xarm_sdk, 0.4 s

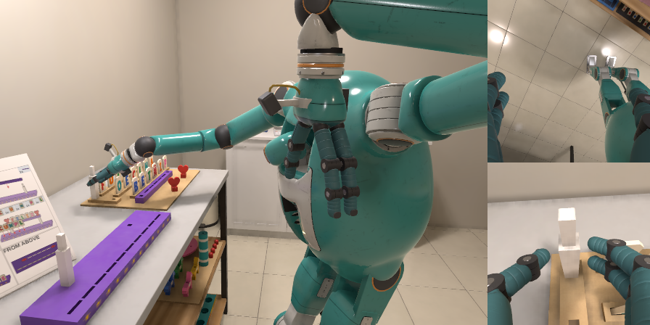R 651 -511 89, 75 -36 -55, -43 -90 0, 40, tips 0 -29 146, 12 28 147, -12 28 147. L 272 354 325, 0 0 -100, 0 -100 0, 126, tips 0 75 145, 12 -74 147, -12 -74 147. Base. Camera 505 760 488, -29 -92 -27, -95 31 0
right.set_servo_cartesian([650.7, -511.1, 89.2, -179.7, -56.7, -25.8])
right.set_gripper_position(269)
right.move_thumb(0.0, -28.9, 145.6)
right.move_index(11.5, 27.9, 146.6)
right.move_middle(-11.5, 28.2, 146.7)
left.set_servo_cartesian([272.4, 353.9, 325.2, 180.0, 0.0, 0.1])
left.set_gripper_position(850)
left.move_thumb(0.0, 75.1, 145.4)
left.move_index(11.5, -74.0, 146.6)
left.move_middle(-11.5, -74.0, 146.5)
base.move(0.0, 0.0, 0.0)

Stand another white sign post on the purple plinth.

right.set_servo_cartesian([653.5, -512.3, 87.2, -179.8, -56.8, -25.8])
right.set_gripper_position(206)
right.move_thumb(0.0, -23.9, 145.6)
right.move_index(11.5, 22.9, 146.6)
right.move_middle(-11.5, 23.2, 146.7)
left.set_servo_cartesian([272.3, 354.0, 325.2, 180.0, 0.0, 0.1])
base.move(-0.1, -0.1, 0.0)
